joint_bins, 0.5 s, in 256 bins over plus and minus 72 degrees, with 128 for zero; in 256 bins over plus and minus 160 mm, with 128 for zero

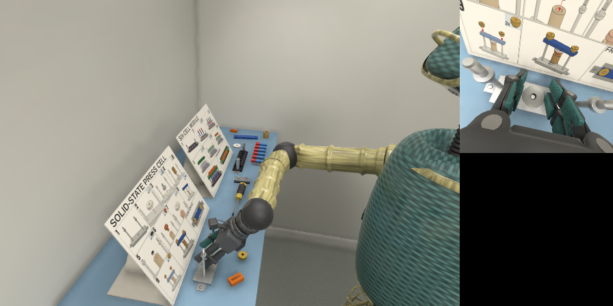R joints 76 -3 92 113 40 93 82, 532 362 46, 54 31 -78, 48 -87 -1, 44. Torso joints 620. Base. Camera 84 816 737, 56 -68 -47, -76 -64 3

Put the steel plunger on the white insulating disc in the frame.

128 128 128 131 128 130 130 114 128 128 128 128
